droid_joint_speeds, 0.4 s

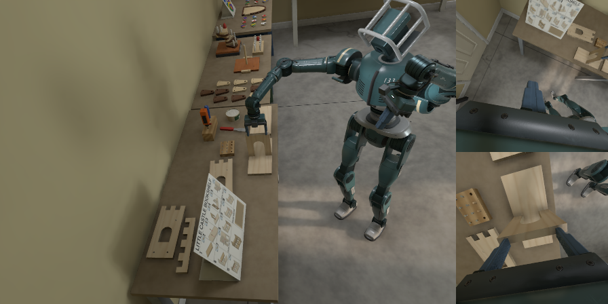R joints 90 57 -102 69 96 -78 -33, 524 -431 201, 0 2 -100, -70 71 1, 93. L joints 137 26 -112 38 125 -101 -20, 560 278 654, 33 -22 -92, -56 -83 -1, 0. Torso joints 493. Base. Camera 1372 666 1386, -37 -63 -68, -76 62 -17

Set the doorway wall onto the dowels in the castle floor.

[0.03, 0.04, 0.00, 0.10, -0.05, 0.01, 0.08, 0.15, -0.02, -0.06, 0.00, -0.09, 0.00, -0.02, -0.03, 1.00, 0.000, 0.000, 0.000, 0.000]
